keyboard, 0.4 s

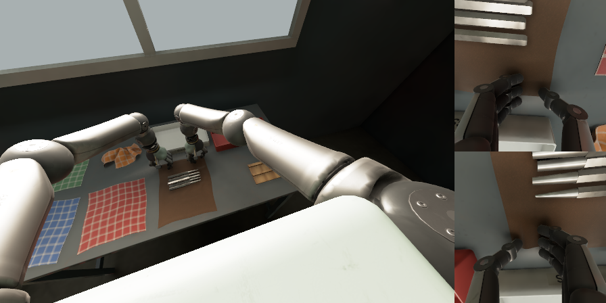R -165 707 473, 0 100 0, -95 1 -31, 25, tips 0 -22 145, 23 21 146, 0 21 146, -23 21 147. L -341 707 422, 0 100 1, -95 0 -31, 26, tips 0 23 145, 23 -21 146, 0 -20 146, -23 -21 146. Base. Head -18 54. Camera 1545, 0 81 59, 100 0 0

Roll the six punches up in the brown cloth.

R> a4 s2 x13 thumb 0 5 0 index 0 -4 0 middle 0 -5 0 ring 0 -5 0 L> d5 w2 x13 thumb 0 -3 0 index 0 3 0 middle 0 4 0 ring 0 3 0
